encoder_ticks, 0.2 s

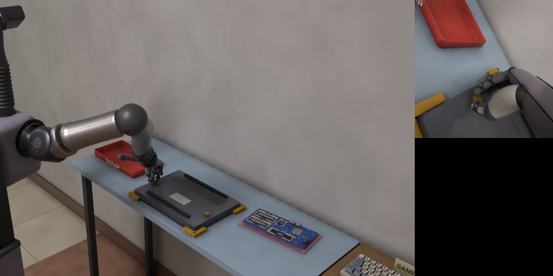R joints 152 60 -5 125 40 24 -101, 438 -265 46, 0 0 -100, 99 12 0, 10, tips 13 28 104, 20 49 106, 5 51 105, -9 36 47. Torso joints 741. Base. Camera -872 -1253 991, 78 46 -43, 51 -86 3
3776,2730,1996,3469,2504,2317,902,10,13,28,104,20,49,106,5,51,105,-9,36,47,741,0,0,2048

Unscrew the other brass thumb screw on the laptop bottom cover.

3777,2730,1996,3469,2505,2318,902,9,13,27,104,20,50,106,5,52,105,-9,36,47,741,0,0,2048
